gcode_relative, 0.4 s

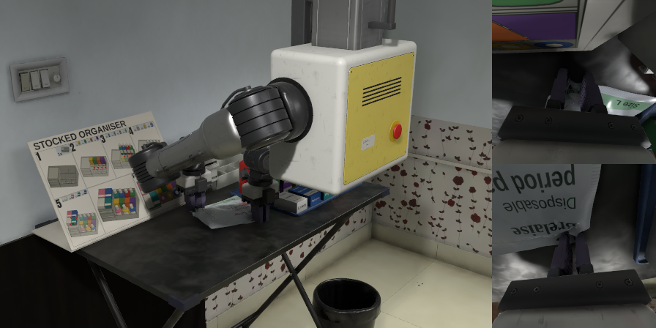R 334 -117 763, 1 0 -100, -19 -98 0, 10. L 535 -55 763, 0 -1 -100, -19 -98 1, 22. Base. Camera -679 1087 1467, 63 -71 -33, -75 -66 -1

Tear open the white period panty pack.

T1 G91 G1 X-0.4 Y0.8 Z-0.9 A-0.2 B0.0 C0.0 S2.0
T2 G91 G1 X-0.2 Y-1.1 Z0.0 A0.3 B0.2 C0.1 S15.4
